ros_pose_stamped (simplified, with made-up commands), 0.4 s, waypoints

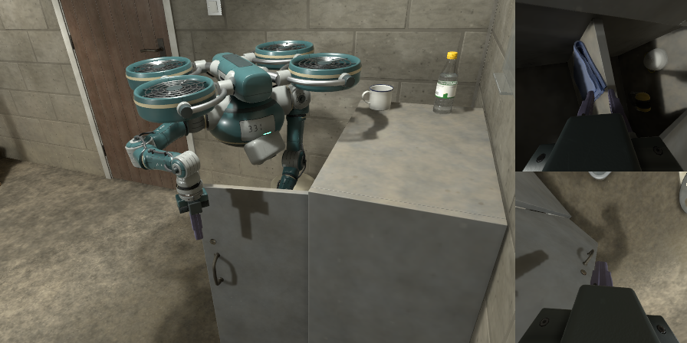R 374 -290 767, 0 0 -100, 0 -100 0, 0. L 369 125 517, 74 44 -51, -44 -26 -86, 26. Camera 1237 -397 1435, -82 29 -49, 36 93 -7
right_pose: {position: {x: 0.3743, y: -0.2900, z: 0.7668}, orientation: {x: 1.000, y: 0.001, z: -0.001, w: 0.000}}
right_gripper: {position: 0.0000}
left_pose: {position: {x: 0.3688, y: 0.1245, z: 0.5171}, orientation: {x: -0.756, y: 0.431, z: -0.243, w: 0.429}}
left_gripper: {position: 0.0259}

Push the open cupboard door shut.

right_pose: {position: {x: 0.3742, y: -0.2901, z: 0.7667}, orientation: {x: 1.000, y: 0.001, z: -0.001, w: 0.000}}
left_pose: {position: {x: 0.3675, y: 0.1245, z: 0.5241}, orientation: {x: -0.810, y: 0.353, z: -0.251, w: 0.396}}
left_gripper: {position: 0.0359}
